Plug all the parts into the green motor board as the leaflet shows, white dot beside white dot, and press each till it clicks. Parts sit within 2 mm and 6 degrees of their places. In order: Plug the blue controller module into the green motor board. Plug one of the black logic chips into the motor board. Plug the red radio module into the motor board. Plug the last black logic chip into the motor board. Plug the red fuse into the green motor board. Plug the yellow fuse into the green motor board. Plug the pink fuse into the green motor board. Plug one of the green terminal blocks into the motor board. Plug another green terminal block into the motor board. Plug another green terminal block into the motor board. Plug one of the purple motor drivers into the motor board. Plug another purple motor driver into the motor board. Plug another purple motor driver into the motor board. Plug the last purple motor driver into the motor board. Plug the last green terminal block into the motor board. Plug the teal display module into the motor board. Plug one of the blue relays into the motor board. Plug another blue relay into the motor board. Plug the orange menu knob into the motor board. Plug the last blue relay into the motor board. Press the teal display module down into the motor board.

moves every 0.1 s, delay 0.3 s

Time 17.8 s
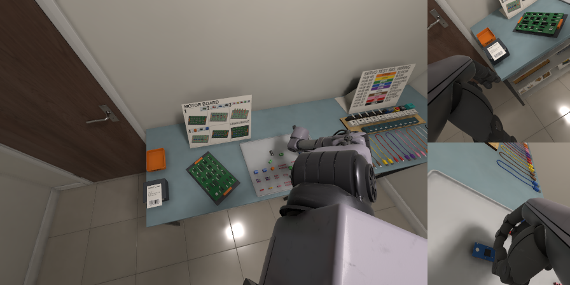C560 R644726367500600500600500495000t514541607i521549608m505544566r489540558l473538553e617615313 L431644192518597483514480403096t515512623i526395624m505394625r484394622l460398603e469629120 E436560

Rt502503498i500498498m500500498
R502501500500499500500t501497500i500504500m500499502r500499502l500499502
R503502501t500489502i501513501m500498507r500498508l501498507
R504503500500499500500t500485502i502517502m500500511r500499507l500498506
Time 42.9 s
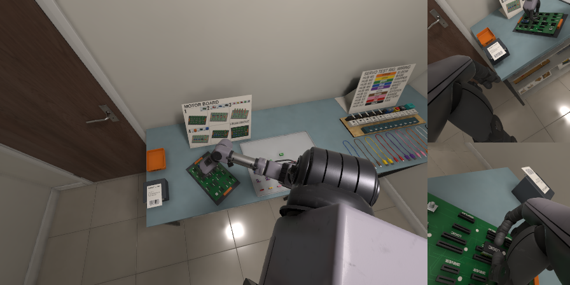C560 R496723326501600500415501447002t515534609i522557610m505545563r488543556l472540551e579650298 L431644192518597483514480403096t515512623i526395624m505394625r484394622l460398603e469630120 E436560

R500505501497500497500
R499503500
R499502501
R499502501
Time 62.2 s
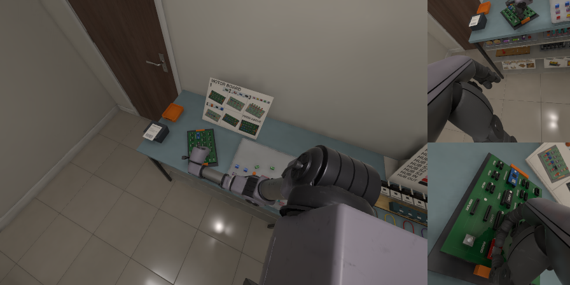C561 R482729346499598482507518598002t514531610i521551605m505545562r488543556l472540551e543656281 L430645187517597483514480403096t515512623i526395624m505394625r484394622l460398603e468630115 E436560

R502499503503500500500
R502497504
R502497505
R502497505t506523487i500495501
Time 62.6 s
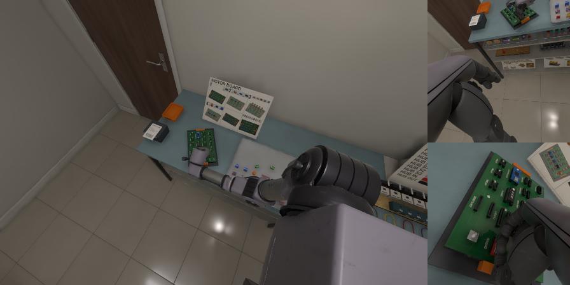C560 R476725348499599483507517598000t513535607i521541598m505545562r488543556l472540551e538651283 L424640191517597482513480403096t515512623i526395624m505394625r484394622l460398603e461625119 E436560

hold
Rt505523486i499494500
Rt506527484i499492498
Ri499492498
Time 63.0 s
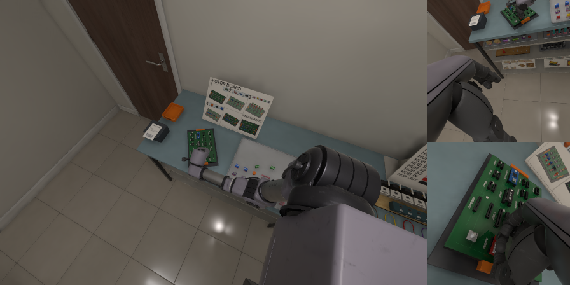C560 R476724348498599484507516598000t514537609i521543600m505545562r488543556l472540551e538651282 L424639191517597482513480403096t515512623i526395624m505394625r484394622l460398603e461625118 E436560

R501500502500500500500
Rt507526483
Rt508525484i500494498
Ri500494497
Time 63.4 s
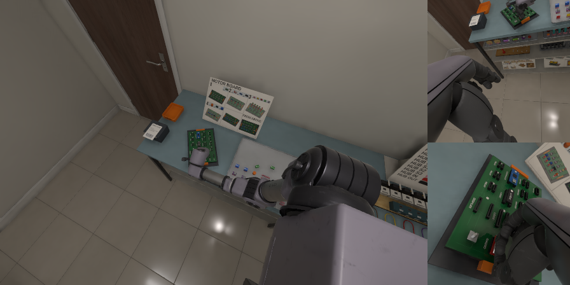C560 R476724347498599484507516598000t512538610i520539600m505545562r488543556l472540551e538651282 L424639191517597482513480403096t515512623i526395624m505394625r484394622l460398603e461625118 E436560

Rt508524484
hold
hold
hold
hold
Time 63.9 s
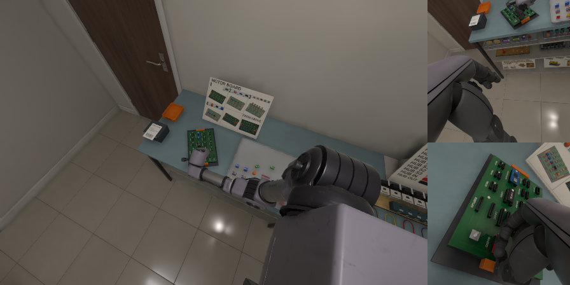C560 R476724347498599484507516598000t511541610i520537600m505545562r488543556l472540551e538652282 L424639191517597482513480403096t515512623i526395624m505394625r484394622l460398603e461625119 E436560

hold
hold
hold
hold
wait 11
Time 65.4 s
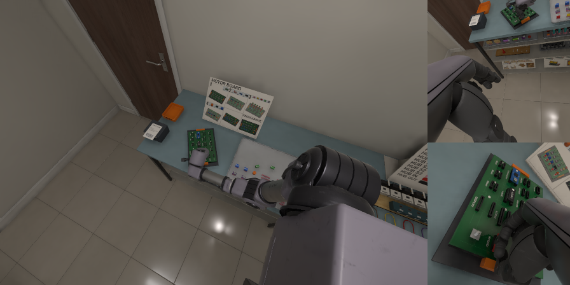C560 R476724346498599484508516598000t511542609i520536600m505545562r488543556l472540551e538652282 L424639191517597482513480403096t515512623i526395624m505394625r484394622l460398603e461625119 E436560

hold
hold
hold
hold
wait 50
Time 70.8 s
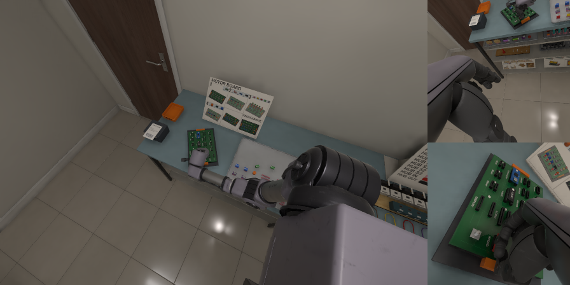C560 R476724346498599484507516598000t511542609i520536600m505545562r488543556l472540551e538652281 L424639191517597482513480403096t515512623i526395624m505394625r484394622l460398603e461625119 E436560

hold
hold
hold
hold
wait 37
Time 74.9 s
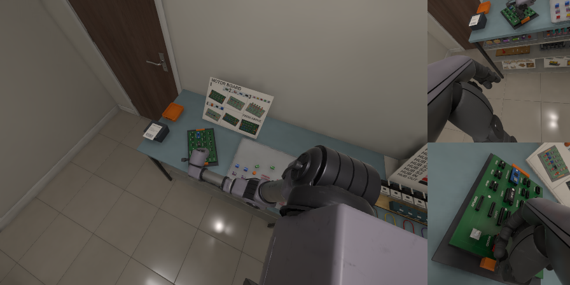C560 R476724346498599484507516598000t511542609i520536600m505545562r488543556l472540551e538652281 L424639191517597482513480403096t515512623i526395624m505394625r484394622l460398603e461625119 E436560

hold
hold
hold
hold
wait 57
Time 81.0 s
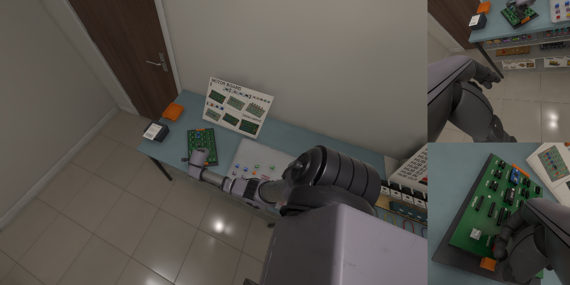C560 R476724346498599484507516598000t511542609i520536600m505545562r488543556l472540551e538652281 L424639191517597482513480403096t515512623i526395624m505394625r484394622l460398603e461625119 E436560

hold
hold
hold
hold
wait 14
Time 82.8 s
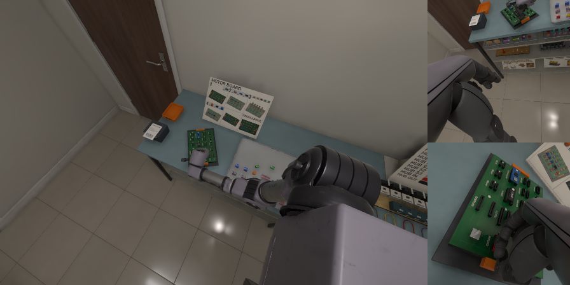C560 R476724346498599484507516598000t511542609i520536600m505545562r488543556l472540551e538652281 L424639191517597482513480403096t515512623i526395624m505394625r484394622l460398603e461625119 E436560

hold
hold
hold
hold
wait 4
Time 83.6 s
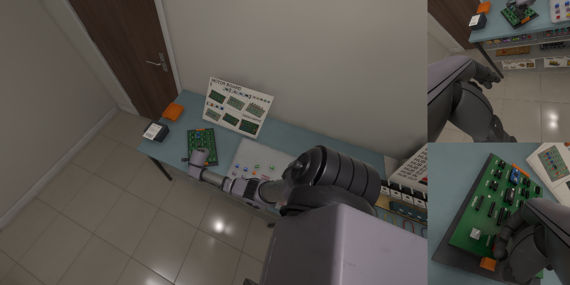C560 R476724346498599484507516598000t511542609i520536600m505545562r488543556l472540551e538652281 L424639191517597482513480403096t515512623i526395624m505394625r484394622l460398603e461625119 E436560

hold
hold
hold
hold
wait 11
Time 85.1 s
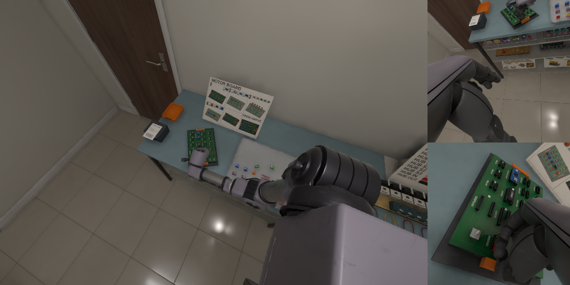C560 R476724346498599484507516598000t511543609i520536600m505545562r488543556l472540551e538652281 L424639191517597482513480403096t515512623i526395624m505394625r484394622l460398603e461625119 E436560

hold
hold
hold
hold
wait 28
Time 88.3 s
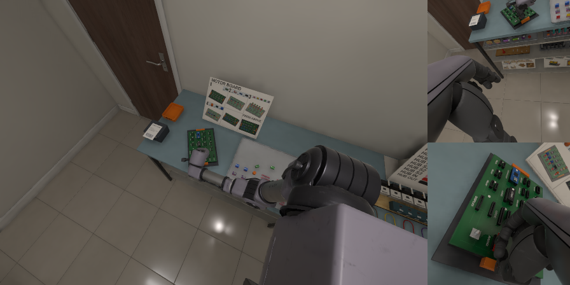C560 R476724346498599484507516598000t511543609i520536600m505545562r488543556l472540551e538652281 L424639191517597482513480403096t515512623i526395624m505394625r484394622l460398603e461625119 E436560

hold
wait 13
R501499504t504494502i501514510m500499502r500499502l500499502
R500500500t507512493i500499500m500500501r500499501l500499500
R500498500t505504496i500505503m500500503r500499502l500499502
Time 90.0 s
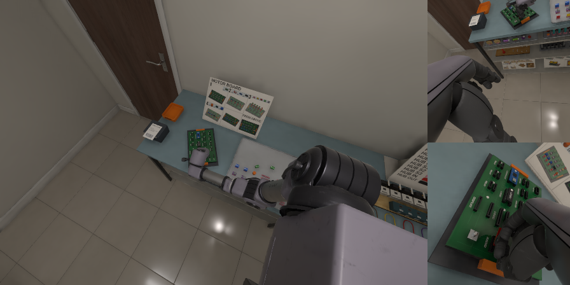C560 R477724348498599485507516599000t511549606i520536600m505545562r488543556l472540551e538652282 L424639191517597483513480403096t515512623i526395624m505394625r484394622l460398603e461625118 E436560

R500494500t502491501i501517507m500500506r500499505l500499504
R500491500t501479503i502527509m500498508l501498507
R500489500t500478502i502525509m500499508r500499506
R500488500t505482502r500499505l500499504
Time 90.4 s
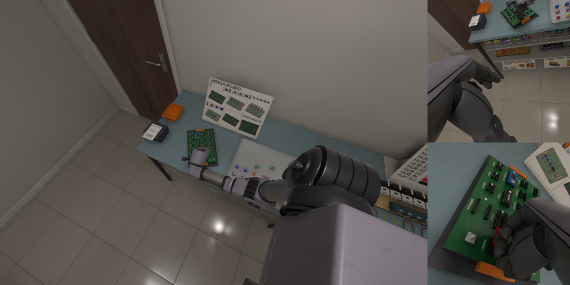C561 R482728345498599485507516599000t511550606i520538601m505545565r488542557l472539552e544657279 L430645187518597483514480403096t515512623i526395624m505394625r484394622l460398603e468630115 E436560

R500489500t504492500i501508502r500499504
hold
R500498500i500502500
hold
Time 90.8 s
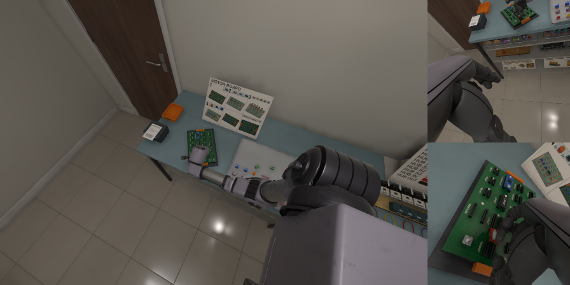C561 R482723345498599484507516599010t513528609i522563609m505543574r489541565l473537559e545657279 L430645187518597483514480403096t515512623i526395624m505394625r484394622l460398603e468630115 E436560

hold
R499502506497499499500
R499504511493499498500
R499504514491499498500
R499504514491499498500
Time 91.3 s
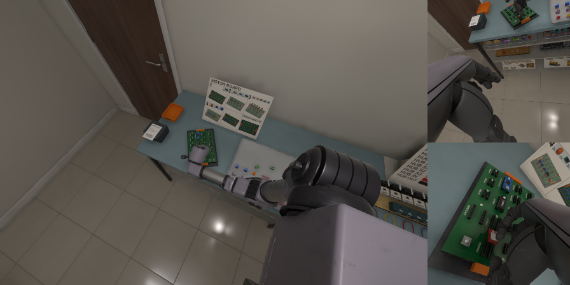C561 R482723345499599484507516598013t516526609i523566610m505543574r489540566l473537560e546657279 L430645187518597483514480403096t515512623i526395624m505394625r484394622l460398603e468630115 E436560

R498505513491499498500
R498504513492499498500
R499502508495499499500
hold
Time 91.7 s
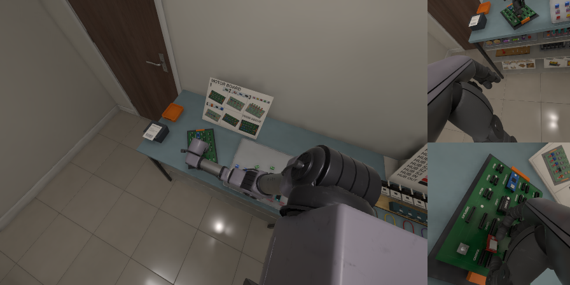C561 R481725350502596471506528596013t516526609i523566610m505543574r489540566l473537560e542655287 L430645187517597483514480403096t515512623i526395624m505394625r484394622l460398603e468630115 E436560

hold
hold
R500502498500500499500t500503500i500498500
R500505496t500503499
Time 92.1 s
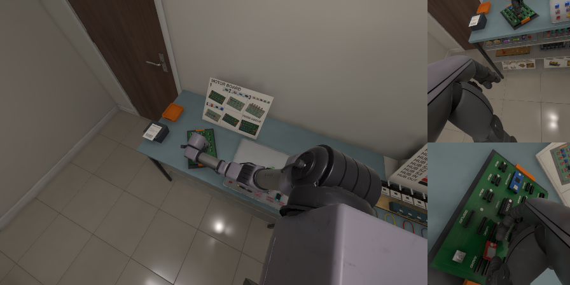C561 R481725352504594466505534594013t516526609i523566610m505543574r489540566l473537560e538653292 L430645187518597483514480403096t515512623i526395624m505394625r484394622l460398603e468630115 E436560

R500506496t500506498i499495498m500500499r500500499l500500499
R501505498t500502500i500498500m500500501r500499500l500501500
R501504499t500502499i500497499m500500499r500500499l500500499
R500503499t500497501i500501501m500500501r500500501l500500501
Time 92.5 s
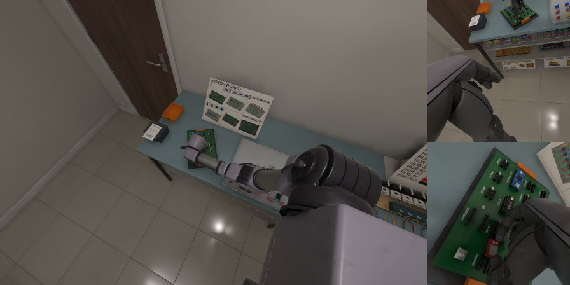C561 R481727351504594465505534594010t516529608i522564609m505543574r489540566l473537560e538653292 L430645187517597483514480403096t515512623i526395624m505394625r484394622l460398603e468630115 E436560

R500503499t500499500i500499500
R500503499t500499501i500501501
hold
hold
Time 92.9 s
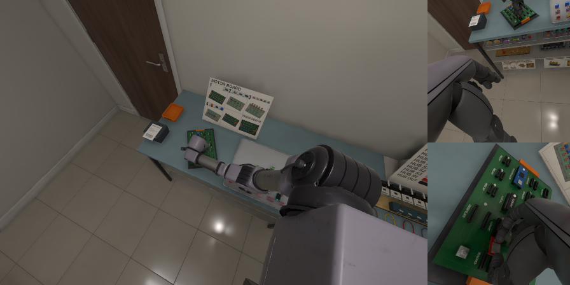C561 R481728351504594466505534594007t516531607i522562609m505543574r489540565l473538559e538653291 L430645187517597483514480403096t515512623i526395624m505394625r484394622l460398603e468630115 E436560

hold
Rt500504500i500497500
Rt500506500i500495500
hold
Rt500499500i500499500
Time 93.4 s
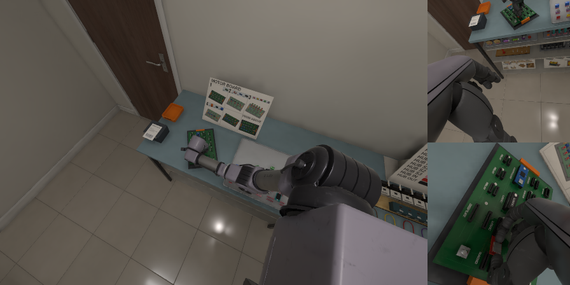C561 R481729351504594466505534594008t516530608i522562609m505543574r489540566l473538560e538653291 L430645187517597483514480403096t515512623i526395624m505394625r484394622l460398603e468630115 E436560

Rt501504497i500496497m500500499r500500499l500500499
Rt501509495i499492495m500500497r500500497l500500497
Rt502513494i499490494
Rm500500497r500500497
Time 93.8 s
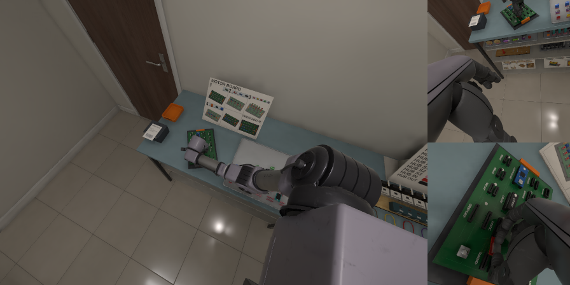C561 R481729351504594466505534594004t515532609i522559610m505543574r489540566l473538560e538653291 L430645187517597483514480403096t515512623i526395624m505394625r484394622l460398603e468630115 E436560

R500499500t502514494i499489494m500500497r500500497l500500498
R500495500m500500497l500500498
R500492499504501500500m500500497r500500497l500500498
R501491495509502501500m500500497r500500497l500500498
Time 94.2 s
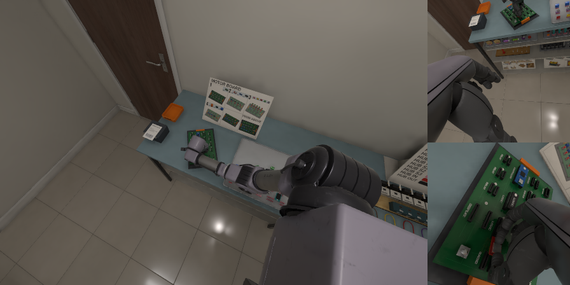C561 R481729351504594466505534594004t516532609i522559609m505543571r489540563l473538557e538653291 L430645187518597483514480403096t515512623i526395624m505394625r484394622l460398603e468630115 E436560

R502492489514503502500
R503494485518504502500m500500497r500501497l500501498
R502496486519504502500
R501497488517503502500
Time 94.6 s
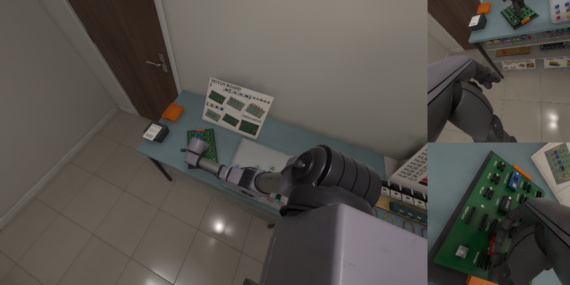C561 R481726350503596471507528596004t516533609i522559609m505544568r489540560l473538555e540654288 L430645187517597483514480403096t515512623i526395624m505394625r484394622l460398603e468630115 E436560

R501498491513502502500t502513493m500501498r500501499l500501498
hold
hold
hold
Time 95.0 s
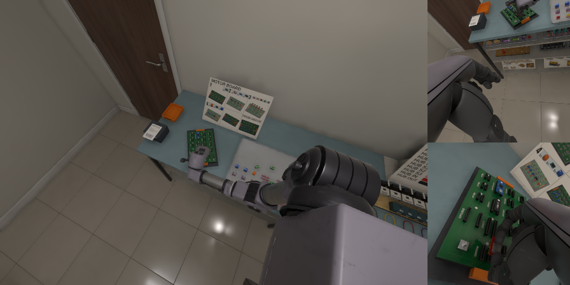C561 R482724346500600496511504599004t516533609i522559609m505544565r488541557l473539553e545657276 L430645187518597483514480403096t515512623i526395624m505394625r484394622l460398603e468630115 E436560

hold
R500506500504497502500
R500510501507494504500
R502511499509495503500
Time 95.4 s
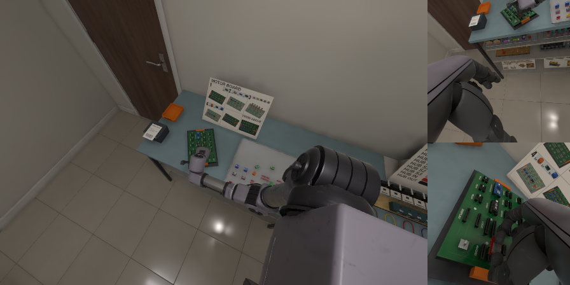C561 R482724345499600502512499599004t516533609i522559609m505545563r488542556l472539551e545658273 L430645187517597483514480403096t515512623i526395624m505394625r484394622l460398603e468630115 E436560

R501508499509498502500
R499506499
R499503500502500501500
R500502500
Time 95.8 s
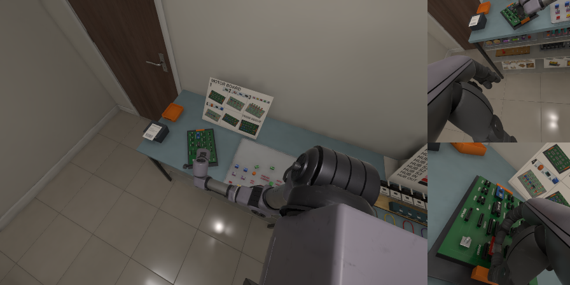C561 R482727345495599512506489599004t516533609i522559609m505545563r488542556l472539551e548658272 L430645187518597483514480403096t515512623i526395624m505394625r484394622l460398603e468630115 E436560

R501502498
R500502498498500500500
R500503499496500499500
R500504500493500499500
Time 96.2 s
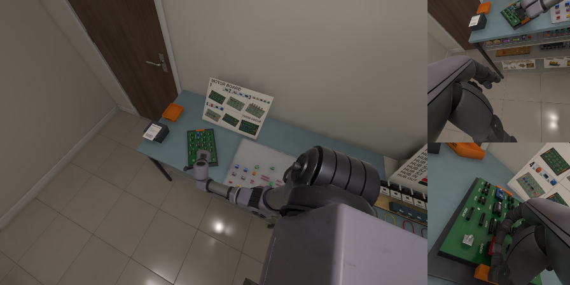C561 R482729345494599515506486599004t516533609i522559609m505545563r488542556l472539551e548658271 L430645187517597483514480403096t515512623i526395624m505394625r484394622l460398603e468630115 E436560

R500504501490500499500
R500504502490500499500
R500504502491500499500
R500504501494500499500i499490496r500501499l500501500
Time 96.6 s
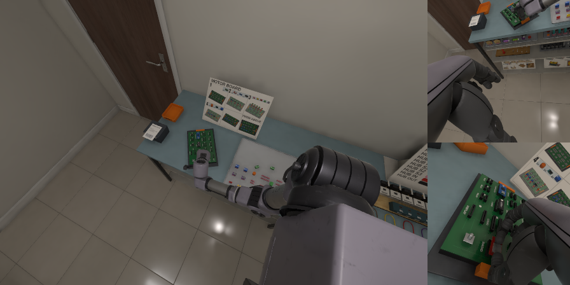C561 R482729345494600508506492600004t516532609i522559609m505545563r488542556l472539551e548658272 L430645187517597483514480403096t515512623i526395624m505394625r484394622l460398603e468630115 E436560

hold
hold
R500505500498500499500
R500506500497500499500
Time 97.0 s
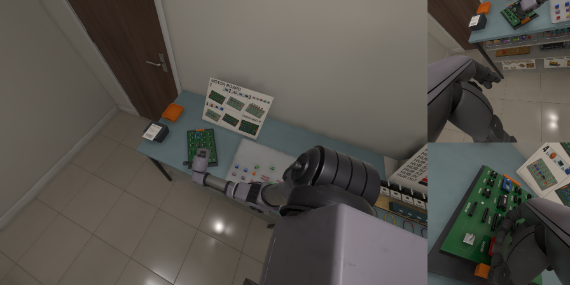C561 R482729345495600498506502600005t516532609i522558608m505545563r488542556l472539551e546658275 L430645187518597483514480403096t515512623i526395624m505394625r484394622l460398603e468630115 E436560

R500506500496500499500
R501507500496500499500
hold
hold
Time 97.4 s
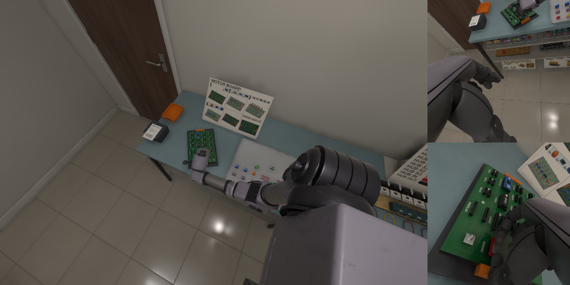C561 R482729345496600496506504600005t515531609i522558608m505545563r488543555l472540551e546657276 L430645187518597483514480403096t515512623i526395624m505394625r484394622l460398603e468630115 E436560

R501508499500500500500
R500509498502500500500
R501509498t502515494i499490495
R500508498501500500500
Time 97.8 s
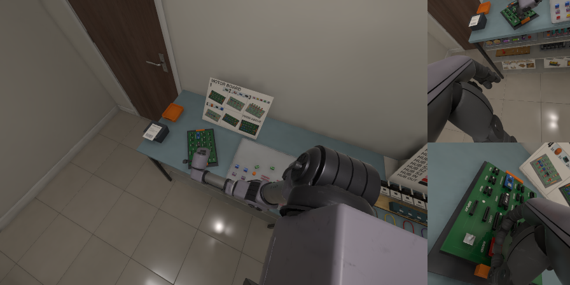C561 R482730346496600493506507600005t515531608i522557608m505545563r488543555l472540551e546657277 L430645187517597483514480403096t515512623i526395624m505394625r484394622l460398603e468630115 E436560

R501508498501500500500
R501507498502500500500
R501504498
R501500498501500500500
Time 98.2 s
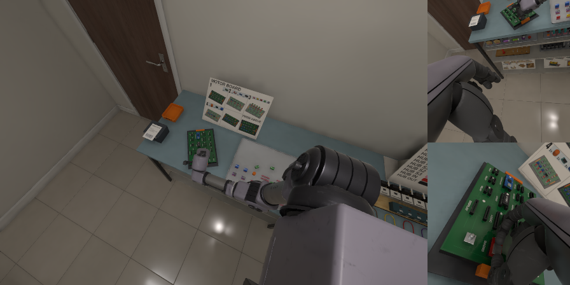C561 R482731346496600496506504600006t515530609i522557608m505545563r488543555l472540551e546657276 L430645187518597483514480403096t515512623i526395624m505394625r484394622l460398603e468630115 E436560

R500498498
R500497499
R500497499
R500497500
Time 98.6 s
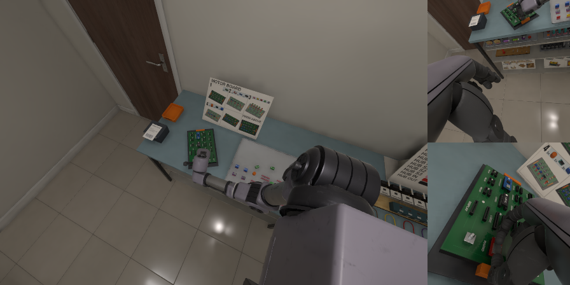C561 R482730345495600499506502600005t515532609i522558609m505545563r488543555l472540551e546658275 L430645187518597483514480403096t515512623i526395624m505394625r484394622l460398603e468630115 E436560

Ri499488492
L500500500
Rt501509495i499490494
R500500500t501503498i500497498
R500501500t500499500i500501500
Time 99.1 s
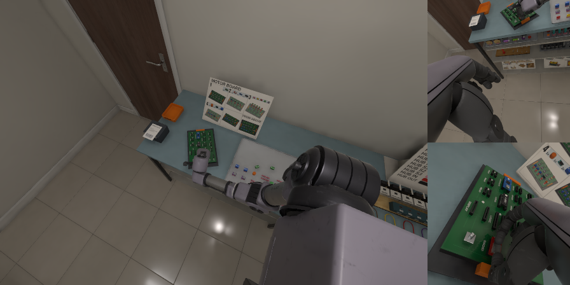C561 R482730345495600499506502600004t515533609i522559610m505545563r488543555l472540551e546658275 L430645187517597483514480403096t515512623i526395624m505394625r484394622l460398603e468630115 E436560

hold
R500500499t500497501
R500498500i500502501
R500496500t500496500i500504500
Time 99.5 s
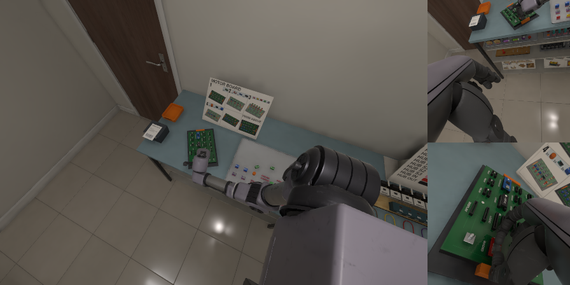C561 R482730345495600499506501600003t515533608i522558610m505545563r488543555l472540551e546658275 L430645187517597483514480403096t515512623i526395624m505394625r484394622l460398603e468630115 E436560

R501493500t500494500i501507500m500499504r500499503l500499503
R501490500t500491501i501509500m500499507r500499505l500499504
R500486500i501507500m500498507r500499506l500499504
R501484500t500497499m500500506r500499505l500499504
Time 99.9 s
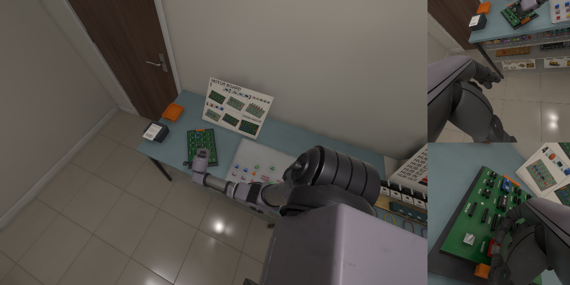C561 R482729345495600499506502600008t515530609i522562610m505545563r488543555l472540551e547658275 L430645187518597483514480403096t515512623i526395624m505394625r484394622l460398603e468630115 E436560

R508481496500502499500m500500504r500499505l500499504
R519479490500504499500m500501503r500499504
R536482482500508499500r500499503l500499502
R550488475500512499500
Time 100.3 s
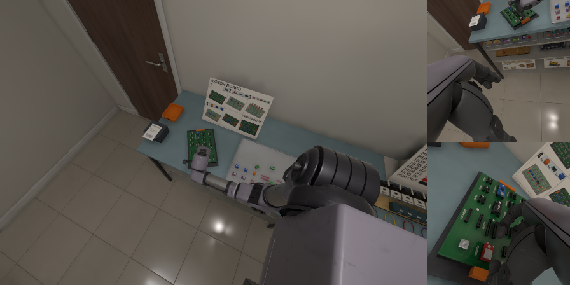C561 R483722345495600499507501600019t515523609i523570610m505543572r488541562l473539557e548658274 L430645187517597483514480403096t515512623i526395624m505394625r484394622l460398603e468630115 E436560

R558494471500514499500m500500501
R560499470500515499500
R561501470500515499500
R561501470500515499500
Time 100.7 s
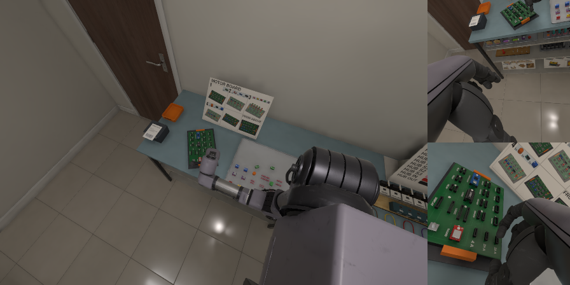C561 R499715337496600500520501598019t515523608i523570610m505544574r489540566l473538559e560658267 L430645187518597483514480403096t515512623i526395624m505394625r484394622l460398603e468630115 E436560

R562501470499515499500
R561501470499514499500
R560500471500514499500
R560500470500515498500
